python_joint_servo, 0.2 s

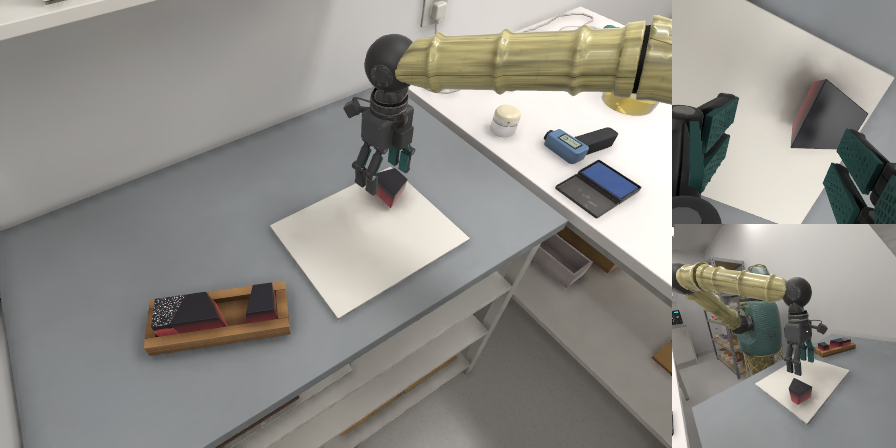R joints 131 33 48 90 -55 -75 20, 806 -198 971, -1 1 -100, 34 -94 -1, 80. Torso joints 482. Camera 247 110 1568, 60 -22 -76, -37 -93 -2
arm.servo_j([2.280, 0.571, 0.830, 1.579, -0.962, -1.311, 0.353])
arm.gripper.move(0.080)
torso.move(0.482)

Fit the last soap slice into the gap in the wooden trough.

arm.servo_j([2.268, 0.587, 0.798, 1.545, -0.973, -1.303, 0.404])
torso.move(0.484)
